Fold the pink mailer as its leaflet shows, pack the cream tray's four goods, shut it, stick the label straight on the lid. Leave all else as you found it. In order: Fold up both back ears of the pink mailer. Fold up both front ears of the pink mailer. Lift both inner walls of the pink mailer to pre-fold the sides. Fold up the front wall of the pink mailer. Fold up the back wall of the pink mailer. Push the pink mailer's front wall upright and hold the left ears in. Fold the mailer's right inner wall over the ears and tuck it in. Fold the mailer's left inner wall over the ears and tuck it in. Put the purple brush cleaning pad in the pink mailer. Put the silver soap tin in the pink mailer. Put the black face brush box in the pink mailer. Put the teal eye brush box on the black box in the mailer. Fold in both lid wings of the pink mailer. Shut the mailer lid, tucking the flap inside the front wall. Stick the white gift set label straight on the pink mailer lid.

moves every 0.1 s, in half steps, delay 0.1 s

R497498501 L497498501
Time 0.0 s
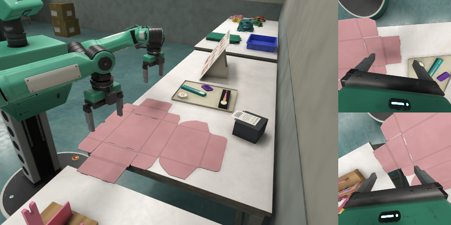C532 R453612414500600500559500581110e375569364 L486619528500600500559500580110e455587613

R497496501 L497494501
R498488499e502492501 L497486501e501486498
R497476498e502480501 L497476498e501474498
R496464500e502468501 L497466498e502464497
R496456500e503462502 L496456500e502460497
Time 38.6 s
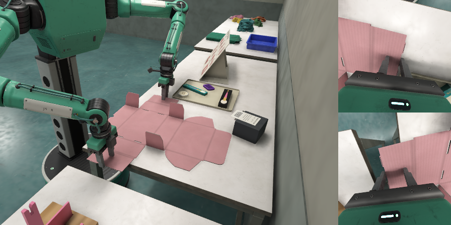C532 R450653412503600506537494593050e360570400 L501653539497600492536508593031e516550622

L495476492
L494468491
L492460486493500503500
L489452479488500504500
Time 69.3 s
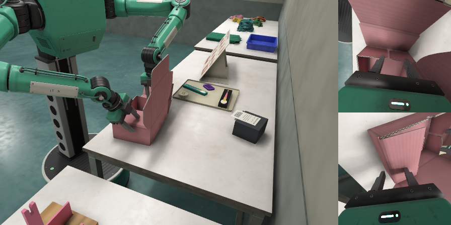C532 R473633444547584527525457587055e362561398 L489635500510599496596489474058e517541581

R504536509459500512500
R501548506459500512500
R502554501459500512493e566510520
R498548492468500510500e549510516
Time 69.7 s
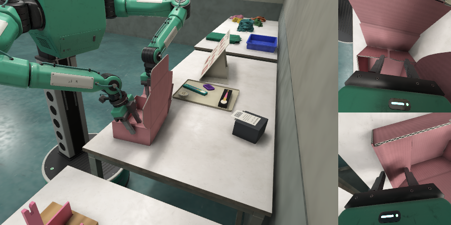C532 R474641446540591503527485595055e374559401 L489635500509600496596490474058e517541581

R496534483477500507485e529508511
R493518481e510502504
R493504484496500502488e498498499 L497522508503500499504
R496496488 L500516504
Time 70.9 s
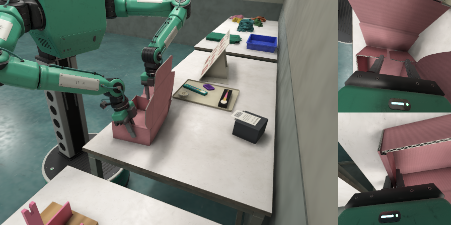C532 R473646442536593490527500596009e379560402 L490634500509600497596490474062e517541580

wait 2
R502522501
R502544501
R499552502
R499546502
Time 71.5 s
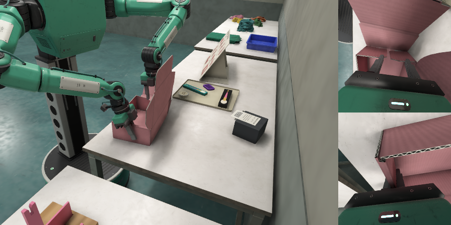C532 R473650442537592490527500596009e379562403 L489634500509599497596490474062e517541580

R499540502500502500500
R499542502
R499544502
R499544502
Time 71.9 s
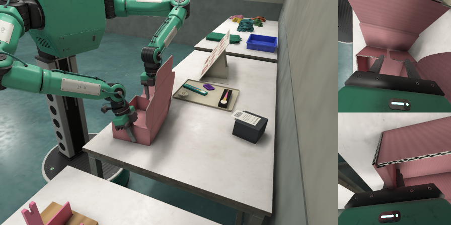C532 R473651442536593490527500596010e380564403 L489634500510599496596490474061e517541580

R502544501
R502544501499502494504
R502544501e501524506
R502546501e501524506
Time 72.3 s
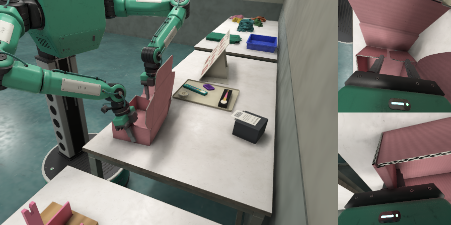C532 R473652442535593490527500596014e380564404 L489634500510599496596490474061e517541580

Re501526506
hold
hold
hold
R503530499497500493520 L496476502501494503469
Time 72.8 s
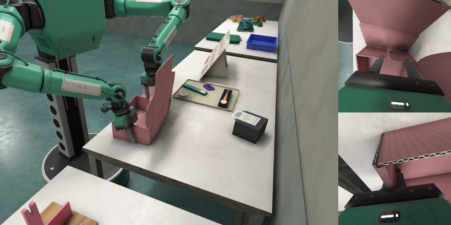C532 R473652442534594491527499596014e381563403 L489634500510599496596490474061e517541580

R503520499 L491446506498488503500e501466517
R503516499 L488440511493478503500
R503518499497502493500 L483460520491468506500
L482474522490464508500
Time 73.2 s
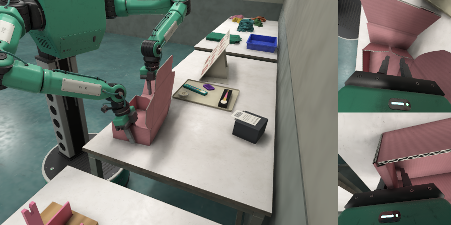C532 R473652442534594491527499596034e380563403 L488626502508600495598491482030e517536583

L483476523489462507500
L488478523489464507500
L493478526488464509500
L498478529486464508500
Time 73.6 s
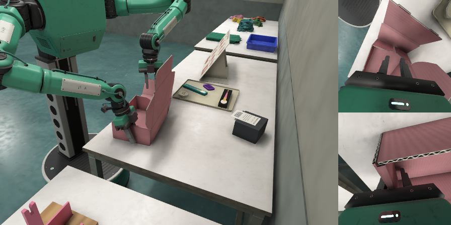C532 R473652442535593491527499596034e380563403 L484621506505599489599496509030e518536592

L502478532486464508500e502498565
L508480533483466508500e497500569
L512482533483466508500
L516486536483466508500
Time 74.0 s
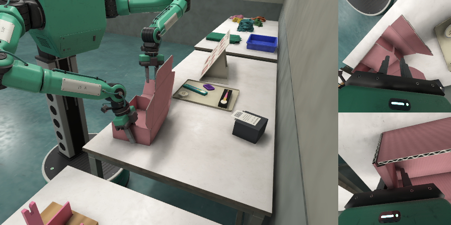C532 R473652442535593491527499596034e380563403 L485616512503598479594504534030e518535605

L518486535483464508500
L520490536482464506500
L520494536482466506500
L520496536483466508500
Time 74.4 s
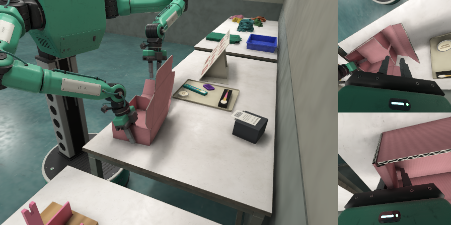C532 R473652442535593491527499596034e380563403 L488613520505595468582515556030e516538622

L520496536483466508524
L520500536484466507500
L519506533482466506500e474514564
L520512532481466507500
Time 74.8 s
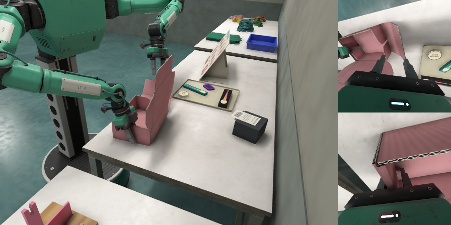C532 R473652442535593491527499596034e380563403 L493613528509590458565527571054e511542638

L519518531483466508500
L518524528484464507500
L517528525484466507500
L517530525482466506500
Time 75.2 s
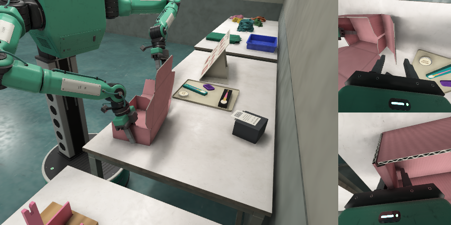C532 R473652442535593491527499596034e380563403 L497616534516585450543539581054e505547650

L517528525484468507500
L509518515490480505500
L504506505
L500500500498498499500
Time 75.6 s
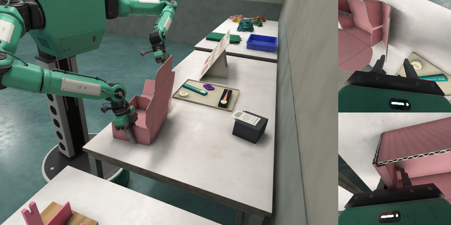C532 R473652442535593491527499596034e380563403 L500622539523581445524550583054e500551657

hold
hold
L496526502496500502500
L492552505491500504500
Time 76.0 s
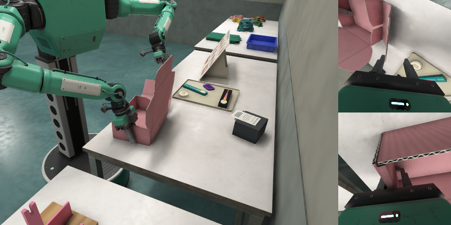C532 R473652442535593491527499596034e380563403 L500622539524580445523550583054e500551657

L492566495483500504500
L489566472478500505500
L483544444482500506500e523542455
L478522422488500504500e536540431
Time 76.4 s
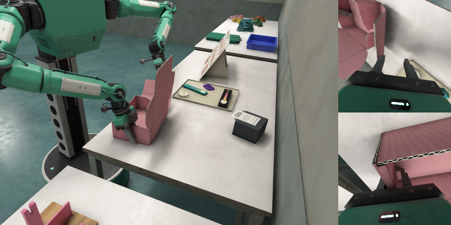C532 R473652442535593491527499596034e380563403 L499634537521574437522560577054e500558657

L476506410490500501500e538540420
L473502410490500501500e531544420
L475494416491500504500e525538426
L477486420493500503500e523530425
